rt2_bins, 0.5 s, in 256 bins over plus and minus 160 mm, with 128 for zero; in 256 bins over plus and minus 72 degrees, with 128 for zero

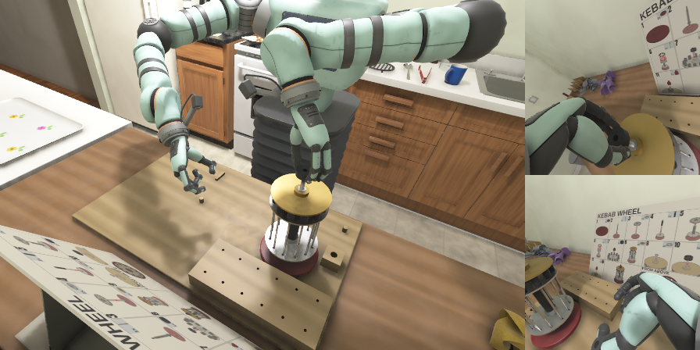R 555 -4 150, -26 74 -62, 96 24 -11, 26, tips 13 13 91, 14 66 92, 5 37 62. L 527 183 245, -1 3 -100, -49 -87 -2, 25, tips 12 -20 105, 17 -57 105, 3 -57 105. Base. Camera 914 287 541, -71 -34 -62, -48 87 7

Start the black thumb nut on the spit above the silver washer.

0 128 128 128 128 128 128 175 128 128 128 128 128 128 128 128 128 128 129 124 128 128 128 224 128 128 128 128 128 128 128 128 128 128 128 128
